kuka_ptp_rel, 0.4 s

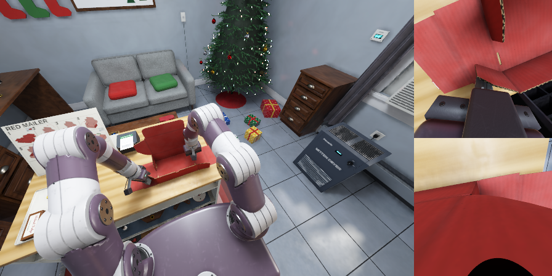R joints -10 40 25 85 0 29 8, 482 -116 811, 1 0 -100, 3 -100 0, 6. L joints 2 36 19 109 34 20 -65, 415 163 820, 1 -19 -98, -51 -85 16, 0. Torso joints 674. Base. Head -21 49. Camera 12 -26 1546, 61 -23 -76, -36 -93 0

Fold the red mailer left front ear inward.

R: PTP_REL {A1 -0.04, A2 0.02, A3 -0.02, A4 -0.03, A5 -0.04, A6 0.04, A7 0.07}
R: GRIP(6.0)
L: PTP_REL {A1 -11.42, A2 8.37, A3 -8.56, A4 -7.12, A5 -20.63, A6 7.91, A7 39.89}
